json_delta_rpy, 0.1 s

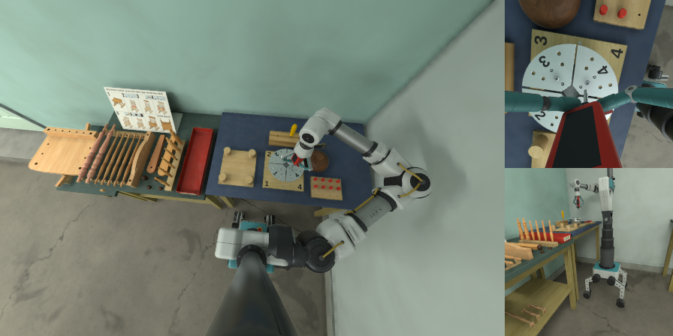R 421 -190 1046, -1 -3 -100, -94 35 0, 25, tips 0 -16 165, 11 7 166, -26 10 167. Base. Camera 64 -4 1852, 36 4 -93, 11 -99 -1

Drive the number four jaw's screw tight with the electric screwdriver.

{"arm": {"grip": 0.06}}
